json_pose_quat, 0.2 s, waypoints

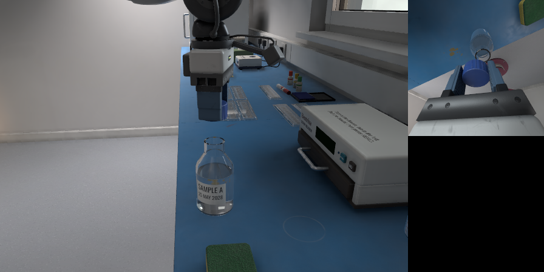R 750 659 191, 0 1 -100, 45 -89 0, 45. Camera 1093 250 356, -62 69 -38, 75 66 -2
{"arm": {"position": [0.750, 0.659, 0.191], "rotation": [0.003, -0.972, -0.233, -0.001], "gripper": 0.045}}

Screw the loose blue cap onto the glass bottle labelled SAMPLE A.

{"arm": {"position": [0.758, 0.644, 0.189], "rotation": [0.002, -0.972, -0.236, 0.001], "gripper": 0.035}}
